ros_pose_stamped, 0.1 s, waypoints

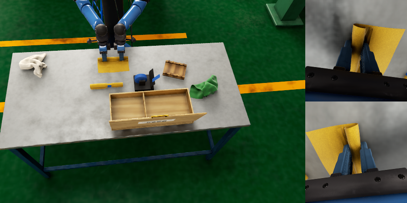R 403 -110 878, 21 -1 -98, -98 7 -21, 21. L 411 5 878, 21 -1 -98, 98 -7 21, 22. Base. Camera 1534 -88 2312, -46 15 -88, 18 98 8
right_pose: {position: {x: 0.4034, y: -0.1102, z: 0.8777}, orientation: {x: -0.679, y: 0.726, z: -0.076, w: 0.074}}
right_gripper: {position: 0.0210}
left_pose: {position: {x: 0.4106, y: 0.0048, z: 0.8778}, orientation: {x: 0.729, y: 0.677, z: 0.073, w: 0.074}}
left_gripper: {position: 0.0219}
base: {forward: 0.0000, left: 0.0000, turn_left: 0.000}

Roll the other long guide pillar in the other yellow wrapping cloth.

right_pose: {position: {x: 0.4034, y: -0.1103, z: 0.8784}, orientation: {x: -0.679, y: 0.727, z: -0.071, w: 0.066}}
right_gripper: {position: 0.0111}
left_pose: {position: {x: 0.4100, y: 0.0054, z: 0.8778}, orientation: {x: 0.728, y: 0.678, z: 0.073, w: 0.075}}
left_gripper: {position: 0.0121}
base: {forward: 0.0000, left: -0.0005, turn_left: -0.001}
